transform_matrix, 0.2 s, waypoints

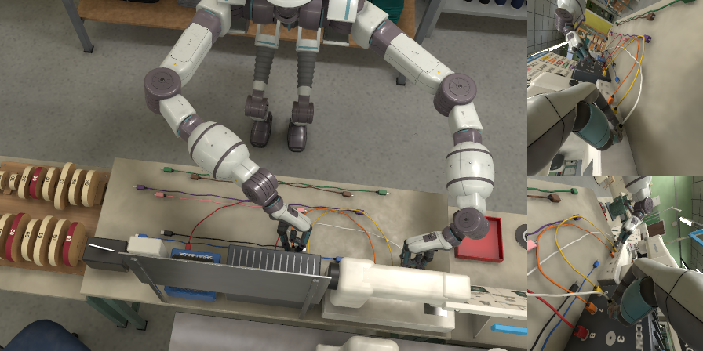R 948 118 126, 58 2 -82, 4 100 5, 1, tips 22 43 153, 24 73 155, 9 56 78. L 945 504 54, 56 -7 -83, -2 99 -10, 1, tips 22 -42 153, 25 -72 155, 9 -55 79. Base. Camera 1466 73 1757, -42 -4 -91, -13 99 1
right matrix: -0.816 0.038 0.577 0.948 0.060 0.998 0.019 0.118 -0.575 0.050 -0.817 0.126; gripper: 0.001; thumb: 0.022 0.043 0.153; index: 0.024 0.073 0.155; middle: 0.009 0.056 0.078
left matrix: -0.830 -0.021 0.558 0.945 -0.074 0.995 -0.072 0.504 -0.554 -0.101 -0.827 0.054; gripper: 0.001; thumb: 0.022 -0.042 0.153; index: 0.025 -0.072 0.155; middle: 0.009 -0.055 0.079
base: 0.000 0.000 0.000

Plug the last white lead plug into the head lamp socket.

right matrix: -0.815 0.039 0.578 0.950 0.060 0.998 0.017 0.117 -0.576 0.049 -0.816 0.124; gripper: 0.000; thumb: 0.024 0.067 0.145; index: 0.028 0.050 0.146; middle: 0.009 0.056 0.079
left matrix: -0.834 -0.012 0.551 0.948 -0.066 0.995 -0.078 0.504 -0.548 -0.101 -0.831 0.053; gripper: 0.000; thumb: 0.024 -0.067 0.144; index: 0.029 -0.048 0.145
